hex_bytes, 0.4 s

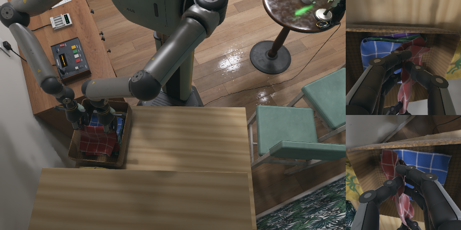R -486 1116 405, -4 97 -22, 12 22 97, 1, tips 0 -9 143, 23 -4 145, 0 9 147, -23 3 145. L -336 1117 389, -2 98 -22, -13 -22 -97, 0, tips 0 11 144, 23 5 144, 0 -7 148, -23 1 145. Base. Camera 2008, -2 93 38, 100 3 0

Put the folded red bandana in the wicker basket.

7FB93D8CC8237EC805FFF8008008008008008008008008008008008007F76C78CA7E47FE801FFF800800800800800800800800800800800800800800800
